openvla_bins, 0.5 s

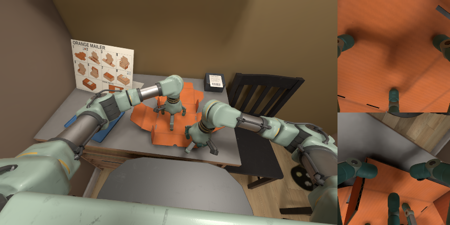R 103 149 612, -23 62 75, -97 -22 -12, 48, tips 0 -32 132, 27 16 133, -28 16 132. L 22 32 734, 1 62 79, -82 -45 36, 118, tips 0 67 147, 58 -34 147, -58 -33 147. Base. Head 5 52. Camera 615, 0 -62 -79

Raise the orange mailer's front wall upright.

130 93 130 125 127 127 86 128 128 128 128 128 128 128 128 128 128 128 128 128 128 128 183 128 128 128 128 129 127 128 128 128 128 128 128 128 128
